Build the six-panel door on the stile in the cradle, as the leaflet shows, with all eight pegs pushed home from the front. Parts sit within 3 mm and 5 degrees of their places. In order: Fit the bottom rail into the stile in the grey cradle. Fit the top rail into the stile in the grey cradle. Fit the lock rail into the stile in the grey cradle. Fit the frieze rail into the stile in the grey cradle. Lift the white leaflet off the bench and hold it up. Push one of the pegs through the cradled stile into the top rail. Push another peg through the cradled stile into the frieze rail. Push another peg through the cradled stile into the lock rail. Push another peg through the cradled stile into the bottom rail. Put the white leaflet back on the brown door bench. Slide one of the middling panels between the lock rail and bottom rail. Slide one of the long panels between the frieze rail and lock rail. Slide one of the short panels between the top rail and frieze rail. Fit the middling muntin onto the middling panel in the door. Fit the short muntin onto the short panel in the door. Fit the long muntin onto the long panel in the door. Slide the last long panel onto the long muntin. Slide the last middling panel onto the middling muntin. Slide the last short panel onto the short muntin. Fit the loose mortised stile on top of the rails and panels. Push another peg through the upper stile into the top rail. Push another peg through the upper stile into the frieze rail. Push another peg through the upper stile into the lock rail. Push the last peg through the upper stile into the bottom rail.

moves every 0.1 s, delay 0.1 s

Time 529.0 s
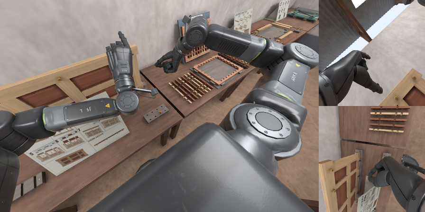C555 R497577365409540508541587528000t515542623i517554625m506544568r490542560l478540555e600548324 L461552349455518588481594471072t515512623i515394623m506457575r490460566l479461560e405560267 E465555

Ri500497499 B481448500
B482451500
L498500498 B484455500
B485459500
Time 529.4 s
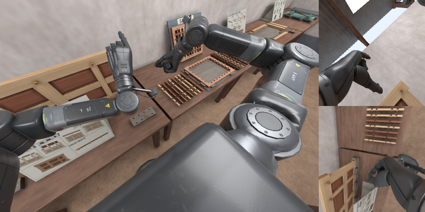C555 R497577365409540508541587528000t515542623i517554625m506544568r490542560l478540555e600548324 L461552349455518588480594471072t515512623i515394623m506457575r490460566l479461560e405560267 E465555

B487463500
B488468500
B490473500
B492478500
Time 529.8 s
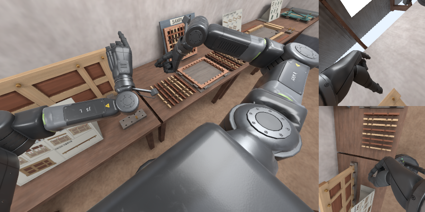C555 R496577364409540508541587528000t515542623i517554625m506544568r490542560l478540555e598548323 L461552349455518588480594471072t515512623i515394623m506457575r490460566l479461560e403560267 E465555

B494483500
B496489500
B498494500
hold
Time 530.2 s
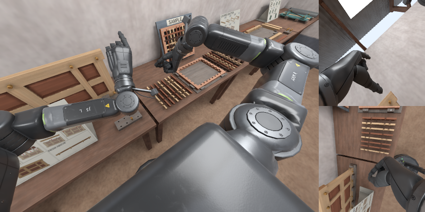C555 R496577365409540508541587528000t515542623i517554625m506544568r490542560l478540555e600548324 L461552349455518588480594471072t515512623i515394623m506457575r490460566l479461560e405560267 E465555

hold
hold
hold
hold
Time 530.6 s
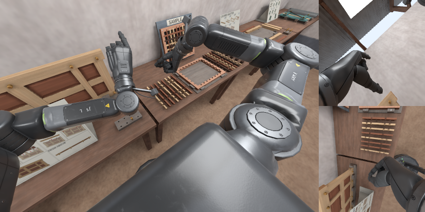C555 R497577365409540508541587528000t515542623i517554625m506544568r490542560l478540555e601548324 L461552349455518588481594471072t515512623i515394623m506457575r490460566l479461560e405560267 E465555

E502500
E517500
E546500
E581500
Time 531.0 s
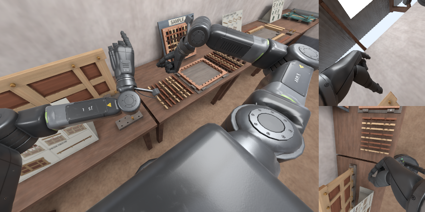C555 R501577365409540511542587527000t515542623i517554625m506544568r490542560l478540555e603548320 L466552350458518589480594472072t515512623i515394623m506457575r490460566l479461560e407560271 E467555

E610500
E626500
E626500
E611500
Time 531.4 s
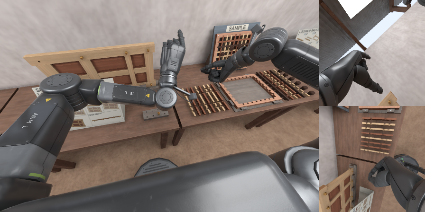C555 R560577351423540549549587506000t515542623i517554625m506544568r490542560l478540555e633548266 L522552353501518598469594483072t515512623i515394623m506457575r490460566l479461560e434560307 E493555

E580500
hold
hold
hold
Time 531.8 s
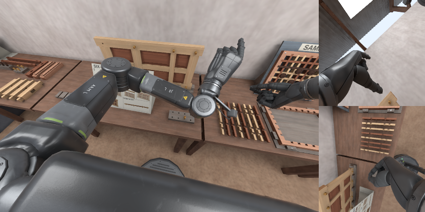C555 R597577324443540572548587490000t515542623i517554625m506544568r490542560l478540555e637549221 L561552339534518592465594494072t515512623i515394623m506457575r490460566l479461560e463560325 E512555

R498500500
hold
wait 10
R497501504 L493517497498500507500t500495501i500505501
R495501507 L489534493496499514500t500489502i499513502e492505501
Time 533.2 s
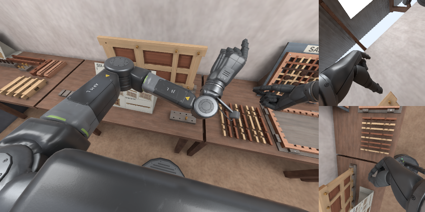C555 R598577323444540573548587489000t515542623i517554625m506544568r490542560l478540555e637549219 L563552339535518592465594495072t515512623i515394623m506457575r490460566l479461560e464560325 E513555

R495501506 L486543492494499518500t500484501i500517501e491505501
R497500503 L487541492494499518500t500487500i500515500e492504501
L488540493494499519500t500490500i500512500e494505500
L489539493495498519500t500490500i500513501e497504500
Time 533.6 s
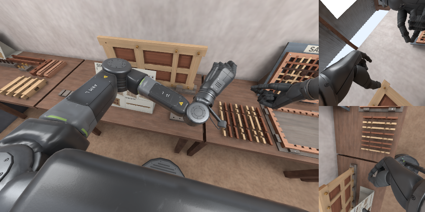C555 R597577325444540572548587489000t515542623i517554625m506544568r490542560l478540555e637549222 L558568336528531591446583488047t515496625i515412625m506457575r490460566l479461560e461562326 E513555

L489539494495498518500t500486500i500513500e498504500
L490539495495499518500i500512500e500504499
L491539496494499518500t500491500i500506500e501504499
L491539496495498518500t500492500i500505500e503504499
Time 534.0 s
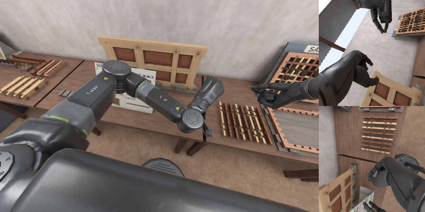C555 R597577325444540573548587489000t515542623i517554625m506544568r490542560l478540555e637549222 L554584333516544588427565481025t515483625i515428625m506457575r490460566l479461560e460564325 E513555

L491540497495498518500t501492499i501511498m500500499r500500499l500500499e505505498
L492541498495498519500t500500499i500502500m500499500r500501500
L493542500494498519500t500498500i500501500r500501500
L494543500494498518500t500500501i499496501r500500501l501500500
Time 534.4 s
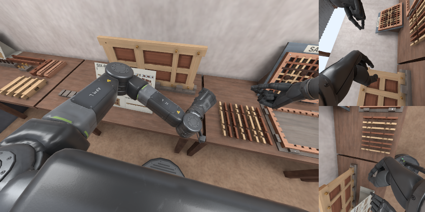C555 R597577325444540573548587489000t515542623i517554625m506544568r490542560l478540555e637549222 L550601332502552585413543475013t515475624i516436625m506457574r490460566l478461559e462566325 E513555

L495545501495498518500e511509495
L496546502495498518500m500501500e514509494
L496549504495497517500e515513492
L497551504495497515500e511525489
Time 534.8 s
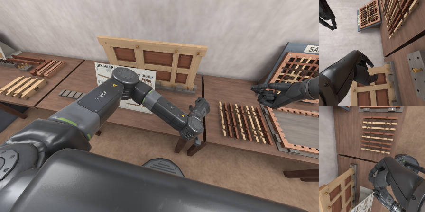C555 R597577325444540573548587489000t515542623i517554625m506544568r490542560l478540555e637549222 L548619332485557581406517470015t515475625i515432626m506456574r490460566l479461559e466570323 E513555

L498549503497498510500e505533486
L498544501499499505500e499535485
L499527500e497523490
L499511500500501500500
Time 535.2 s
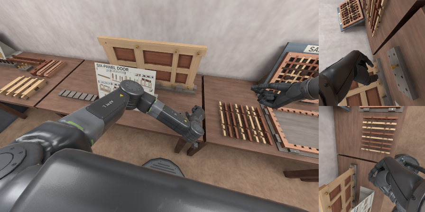C555 R597577325444540573548587489000t515542623i517554625m506544568r490542560l478540555e637549222 L546637334473557577406501467015t515475625i515432626m506457574r490460567l479461559e469582317 E513555

hold
hold
hold
hold
hold
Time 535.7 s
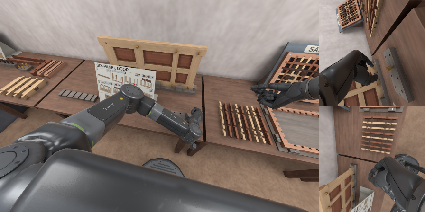C555 R597577325444540573548587489000t515542623i517554625m506544568r490542560l478540555e637549222 L546641334473557578405500467015t515475625i515432626m506457574r490460567l479461559e468584317 E513555

L495508496
L492517494
L493524495501500500500
L497525499
L499524499
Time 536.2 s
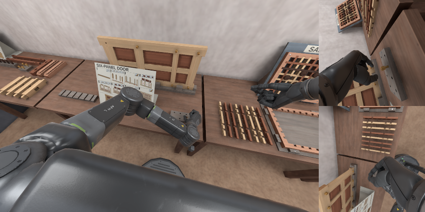C555 R597577325444540573548587489000t515542623i517554625m506544568r490542560l478540555e637549222 L545647332473557578405500467015t515475625i515432626m506457574r490460567l479461559e467588315 E513555

L500518499e496517491
L499510499e494513493
hold
R498500500 L499500501
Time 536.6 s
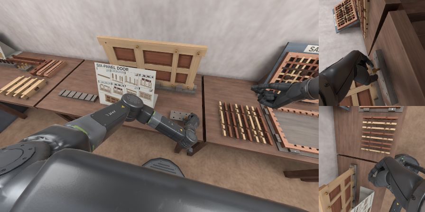C555 R597577325444540573548587489000t515542623i517554625m506544568r490542560l478540555e637549222 L545654332473556578405500467015t515475625i515432626m506457574r490460567l479461559e467594311 E513555

hold
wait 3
L499501500499500499500
L499501500498501499500t500495500i500504500
Lt500493500i500506500
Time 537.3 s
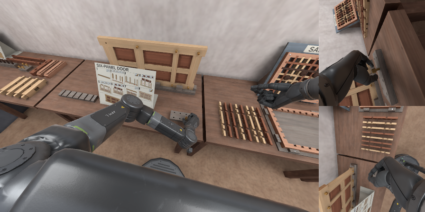C555 R597577325444540573548587489000t515542623i517554625m506544568r490542560l478540555e637549222 L545654332473556578405500467015t515475625i515432626m506457574r490460567l479461559e466594311 E513555

L499500500i501506500
Lt500494500i501506500
Lt500494500i501506500
Lt499494500i500506500
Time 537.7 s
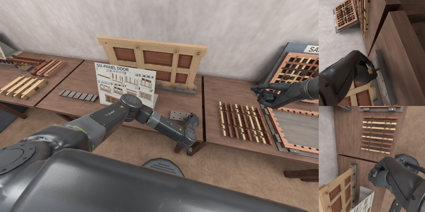C555 R597577325444540573548587489000t515542623i517554625m506544568r490542560l478540555e637549222 L545654332474558577405500468004t515467625i516439626m506457574r490460567l479461559e466594312 E513555

Lt500496498i500504498r500500499
Lt501491497i501508497m500500497r500500497l500500498
Lt501490496i502509496
Lt501489497i502510497m500500497r500500497l501500497
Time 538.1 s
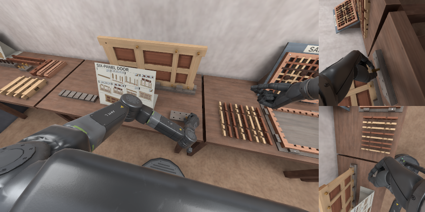C555 R597577325444540573548587489000t515542623i517554625m506544568r490542560l478540555e637549222 L545654332474558577405501468002t515466625i516441626m506457574r490460566l479461559e466594312 E513555

Lm500500497r500500497
Ri500496499 Lt501490497m500500497r500500497l501500498
Lm500500497r500500497l500500498
hold
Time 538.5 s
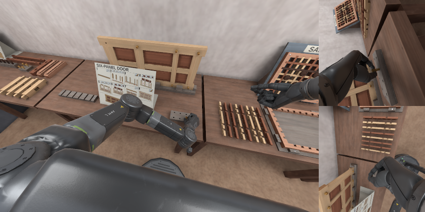C555 R597577325444540573548587489000t515542623i517554625m506544568r490542560l478540555e637549222 L545654332474558577405501468001t515465625i516441626m506457569r490460562l479461556e466594312 E513555

Lm500500497r500500497l500500498
Ri501497499
L499498500m500500497r500499498l500499498
L499493500
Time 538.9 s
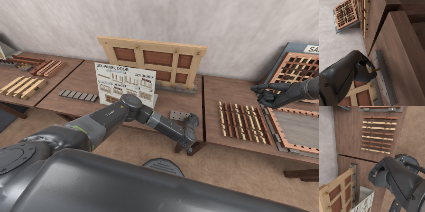C555 R597577325444540573548587489000t515542623i517554625m506544568r490542560l478540555e637549222 L545654332474558577405501468001t515465625i516441626m506456566r490460559l479460553e466594312 E513555

L499487500m500499498r500499499l500499499
Ri500497499 L499482500
L499474500m500499498r499499499l500499499
L499467500e499484510
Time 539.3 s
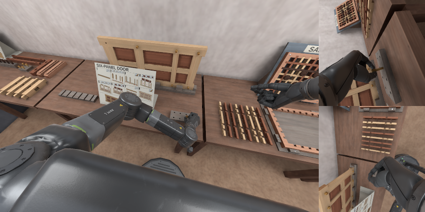C555 R597577325444540573548587489000t515542623i517554625m506544568r490542560l478540555e637549222 L545649332474558577405501468002t515465625i516441626m506456564r491459557l478459552e465592313 E513555

L495461502502498498500e496482512
L489457506504496493500r500498499e489485511
L479457510506493488500e480488511
L470460516508491485500e472489510
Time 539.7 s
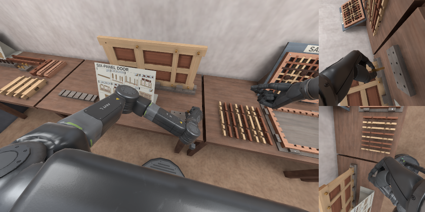C555 R597577325444540573548587489000t515542623i517554625m506544568r490542560l478540555e637549222 L543634333475557578406505466002t515465625i516441626m506455562r490458556l478458551e462585318 E513555

L464465519508491485500
L461467522508490484500
L458470523507490484500
L457471524507490484500e460491503
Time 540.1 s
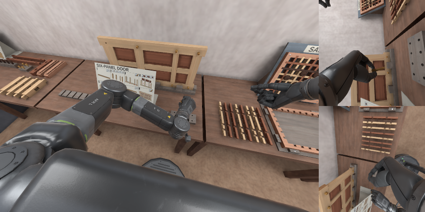C555 R597577325444540573548587489000t515542623i517554625m506544568r490542560l478540555e637549222 L530618340477554581415529457002t515465625i516441626m506455562r490457556l478458551e449582321 E513555

L457472525506489485500e461489502
L457474525506489485500e462490499
L456475525506488485500e462492496
L456476525506488485500e463493494
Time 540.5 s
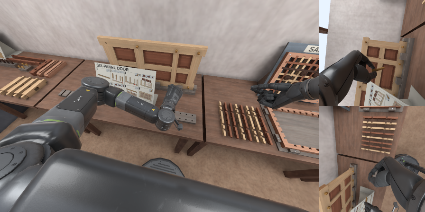C555 R597577325444540573548587489000t515542623i517554625m506544568r490542560l478540555e638549222 L512606350477552582430550449002t515465625i516441626m506455562r490457556l478458551e432578321 E513555

L456477525505488485500e465493492
L456477526505488485500e466493491
L456478526505488485500e469493490
L456479526505487486500e472492491
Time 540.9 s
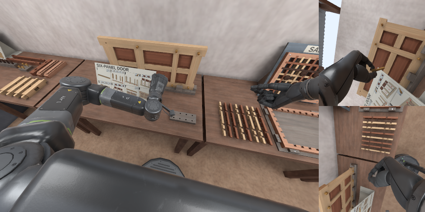C555 R597577325444540573548587489000t515542623i517554625m506544568r490542560l478540555e638549222 L494596360474551582452567443002t515465625i516441626m506455562r490457556l478458551e417575318 E513555

Rt501503499i501498499 L456480526505487486500e474492490
L458481526504487486500e479492491
L458482526504486486500e480494491
Rt500503499 L458482526504486486500e484494492
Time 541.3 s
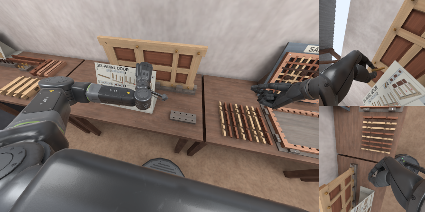C555 R597577325444540573548587489000t515542623i517554625m506544568r490542560l478540555e638549222 L476587371470551580478578442002t515465625i516441626m506455562r490457556l478458551e407571314 E513555

L459483526505486486500e486494493
L459484526505486487500e490494495
L459485527504486487500e490495495
L460487526504486487500e494496497
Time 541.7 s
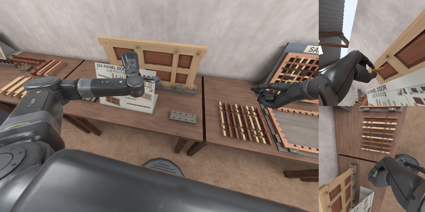C555 R597577325444540573548587489000t515542623i518554625m506544568r490542560l478540555e638549222 L459580382464553577505583445002t515465625i516441626m506455562r490457556l478458551e401569311 E513555

L460487526505486487500e496496498
L461489526505486488500e499497500
Ri500497499 L461490527504485488500e502498502
L462493527504485488500e505499504
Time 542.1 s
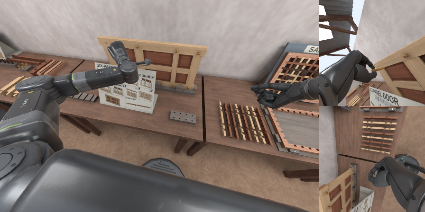C555 R597577325444540573548587489000t515542623i518554625m506544568r490542560l478540555e638549222 L442575392460555573531583454002t515465625i516441626m506455562r490457556l478458551e399567310 E513555

L462494528505485488500t502491498e507500505
L463497528505485488500e510500507
L463501529505485488500e514501509
R500500499500499500500 L464506531505485489500e518501511
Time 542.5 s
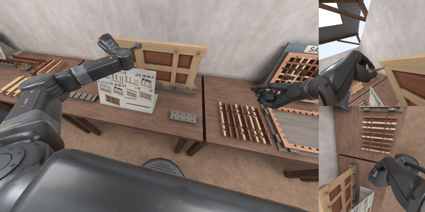C555 R597577325444540573548587489000t515542623i517554625m506544568r490542560l478540555e638549222 L426572403454558567553578468002t516465625i516441626m506455562r490457556l478458551e401567312 E513555

L467513532504487491500
R500501500 L471521531503491494500
L480521523502495497500
L490513511501498499500
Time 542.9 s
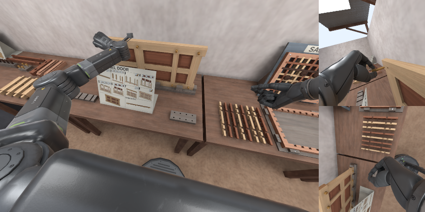C555 R597577325444540572548587489000t515542623i517554625m506544568r490542560l478540555e638549221 L414576415451561562567572483002t516465625i516441626m506455562r490457556l478458551e409568316 E513555

hold
hold
hold
hold
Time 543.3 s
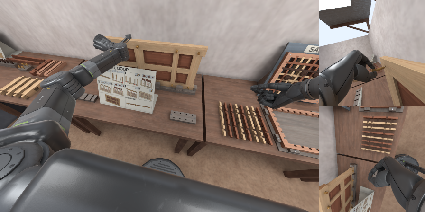C555 R597577325444540572548587489000t515542623i517554625m506544568r490542560l478540555e638549222 L410580419450561561569571486002t516465625i516441626m506455562r490457556l478458551e412569317 E513555

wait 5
L501500499
hold
hold
hold
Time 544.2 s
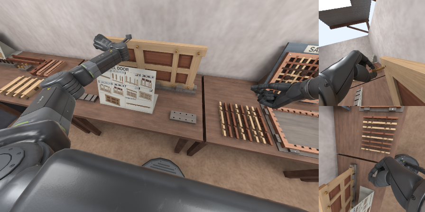C555 R597577325444540572548587489000t515542623i517554625m506544568r490542560l478540555e638549222 L410580419450561561569571486002t516465625i516441626m506455562r490457556l478458551e412569317 E513555

L499501501
L498501503501499499500
L499501504
Rt501504499 L500501504
L501501504
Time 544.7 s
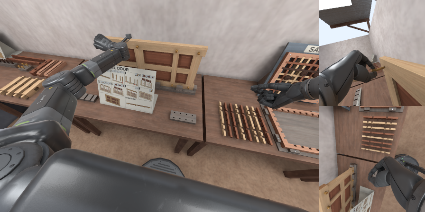C555 R597577325444540572548587489000t515542623i517554625m506544568r490542560l478540555e638549222 L410580420450561562569571487002t516465625i516441626m506455562r490457556l478458551e413569318 E513555

L500500503
Rt500503499
L500501500
L500501500
hold
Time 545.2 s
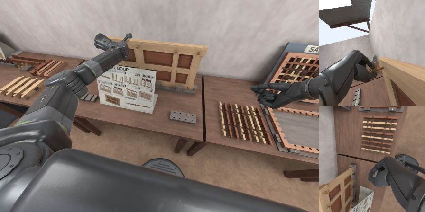C555 R597577325444540572548587489000t515543623i517554625m506544568r490542560l478540555e638549222 L410580422450561562569571487002t516465625i516441626m506455562r490457556l478458551e414569318 E513555

hold
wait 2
L501500504t502486495i502513495m500500501
L502500509t502483494i502516494
L503500513t502483494i502517494
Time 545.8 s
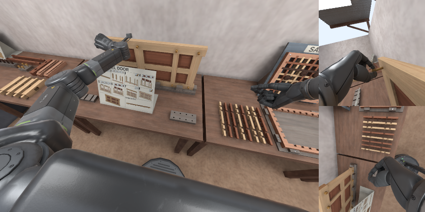C555 R597577325444540572548587489000t515543623i517554625m506544568r490542560l478540555e638549222 L410580422450561561569571487002t516465625i516442626m506455563r490457556l478458551e415569319 E513555

L502500513
L502500512m500500499
L502501509500500501500
L501501505
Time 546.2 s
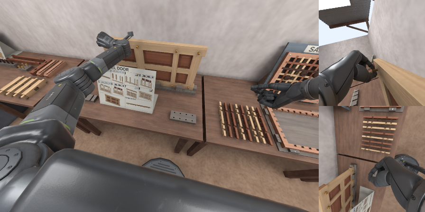C555 R597577325444540572548587489000t515543623i517554625m506544568r490542560l478540555e638549222 L411580427450561561569571487001t516465625i516442626m507455563r490457556l478458551e422568322 E513555

hold
hold
hold
hold
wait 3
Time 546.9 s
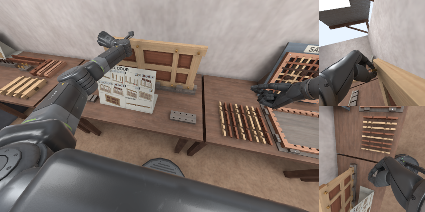C555 R597577325444540572548587489000t515543623i517554625m506544568r490542560l478540555e638549222 L412580429449560561569571487001t516464625i516442626m507455562r490457556l478458551e424567322 E513555

Lt501488496i502513495
Lt500496499i500504499
Lt500501500i500499500
Lt500501500i500499500
Lt500502500i500499500
Lt501502500i500498500
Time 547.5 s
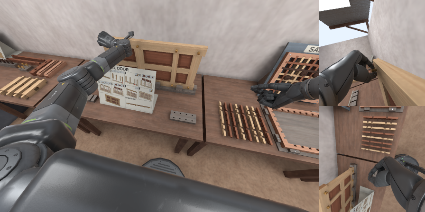C555 R597577325444540572548587489000t515543623i517554625m506544568r490542560l478540555e638549222 L412580429449560561569571487004t516466625i515439626m507455562r490457556l478458551e424568322 E513555

Lt500506499i499495499m500500502r500501501l500501501
Rt500502499 Lt500506500r500501502l501502503
Lt500506500i500497500m500500505r500502506l501502505
Lm500501508r500501504l500501503
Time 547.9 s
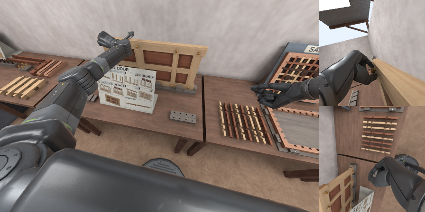C555 R597577325444540572548587489000t515542623i517554625m506544568r490542560l478540555e638549222 L412580429449560561569571487011t515471624i515435625m507455564r490458558l479460553e424568322 E513555

Li500501500r500503504l500500502
Lm500499504r500502503l500500502
Lm500500502r500501503
Lt501500500m499500502
Lt500499500r500499501l501500502
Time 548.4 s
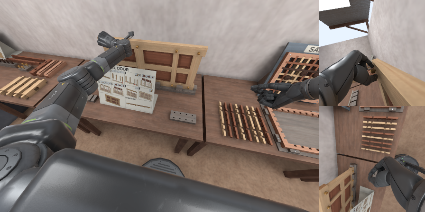C555 R597577325444540572548587489000t515542623i517554625m506544568r490542560l478540555e638549222 L412580429449560561569571487013t515473624i515435626m507456572r490461563l478461557e424568322 E513555

Rt501503499 Lm500500502r500499501
Lr500499501l500500502
Lt501499500m500500501r500499501l500500501
L502497498t501498500
Rt500503499 L507492496
L506491490t500499500
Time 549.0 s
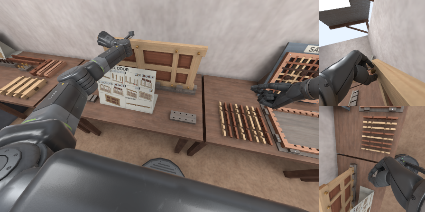C555 R597577325444540572548587489000t515542623i517554625m506544568r490542560l478540555e638549222 L412580429449560561569571487011t515472624i515435626m506456574r490460566l479461559e424567322 E513555

L500496482
L492504482
L488510490
L489511497e492500497
